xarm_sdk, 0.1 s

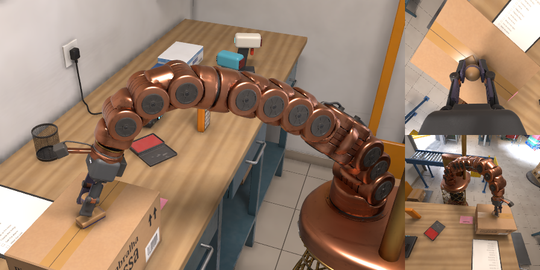R 612 512 221, 32 30 -90, 68 -74 -1, 29. Camera 102 1140 910, 30 -78 -55, -93 -37 2
arm.set_servo_cartesian([612.2, 511.8, 221.0, -179.5, -25.7, 42.2])
arm.set_gripper_position(253)

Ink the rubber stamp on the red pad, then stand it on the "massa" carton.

arm.set_servo_cartesian([612.2, 512.1, 220.8, -179.4, -25.7, 42.2])
arm.set_gripper_position(458)
